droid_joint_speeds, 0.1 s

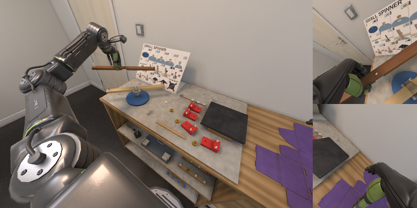R joints 96 61 -79 100 77 -74 32, 539 -286 208, 0 0 -100, 99 15 0, 96, tips 15 -12 123, 21 106 124, 4 106 125, -13 107 122, -28 104 102. L joints 98 80 -75 77 66 -82 32, 472 620 228, 0 -1 -100, -79 -62 1, 25, tips 16 -26 125, 22 -65 126, 5 -65 125, -12 -65 122, -28 -61 109. Torso joints 381. Base. Head 35 44. Camera 89 49 514, 59 42 -69, 58 -81 0

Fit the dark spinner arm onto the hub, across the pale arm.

[0.00, 0.00, 0.00, 0.00, 0.00, 0.00, 0.00, 0.00, 0.000, 0.000, 0.000, 0.000, 0.000, 0.000, 0.000, 0.000, 0.000, 0.000, 0.000, 0.000, 0.000, 0.000, 0.000, -0.09, -0.02, 0.09, -0.09, 0.53, 0.24, -0.90, 0.90, 0.000, 0.000, 0.000, 0.000, 0.000, 0.000, 0.000, 0.000, 0.000, 0.000, 0.000, 0.000, 0.000, 0.000, 0.000, 0.000, 0.000, 0.000, 0.00, 0.00, 0.00]
